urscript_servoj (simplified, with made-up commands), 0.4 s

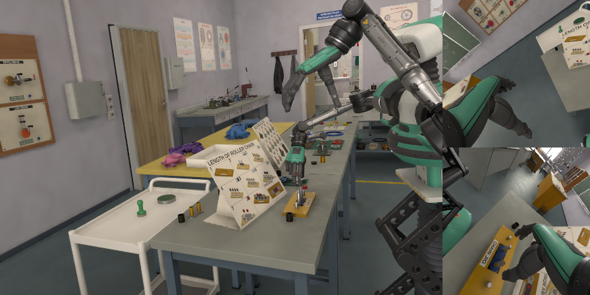R joints 79 81 -92 111 113 -51 -59, 403 -260 117, 1 0 -100, 25 97 0, 84, tips 15 -3 124, 23 96 125, 6 96 125, -10 40 65, -21 39 59. L joints 97 68 -41 118 87 -110 44, 387 279 487, 0 0 -100, -100 0 0, 96, tips 15 12 123, 21 -106 124, 4 -106 125, -13 -107 122, -28 -104 102. Torso joints 298. Base. Camera 455 1129 584, 19 -96 -22, -98 -17 -9
right: servoj([1.3784, 1.4108, -1.5973, 1.9423, 1.9762, -0.8960, -1.0257])
right: rq_move(32)
right: set_thumb([0.015, -0.003, 0.124])
right: set_index([0.023, 0.096, 0.125])
right: set_middle([0.006, 0.096, 0.125])
right: set_ring([-0.010, 0.040, 0.065])
right: set_little([-0.021, 0.039, 0.059])
left: servoj([1.6872, 1.1935, -0.7116, 2.0608, 1.5128, -1.9261, 0.7613])
left: rq_move(0)
left: set_thumb([0.015, 0.012, 0.123])
left: set_index([0.021, -0.106, 0.124])
left: set_middle([0.004, -0.106, 0.125])
left: set_ring([-0.013, -0.107, 0.122])
left: set_little([-0.028, -0.104, 0.102])
set_torso([0.298])
set_base([0.000, 0.000, 0.0000])

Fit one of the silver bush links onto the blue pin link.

right: servoj([1.3745, 1.4081, -1.5975, 1.9267, 1.9906, -0.8991, -1.0445])
right: rq_move(33)
right: set_thumb([0.016, -0.003, 0.124])
right: set_middle([0.006, 0.095, 0.125])
right: set_ring([-0.010, 0.041, 0.065])
left: servoj([1.6941, 1.1742, -0.7190, 2.0571, 1.5037, -1.9350, 0.7701])
set_base([0.002, -0.006, -0.0040])
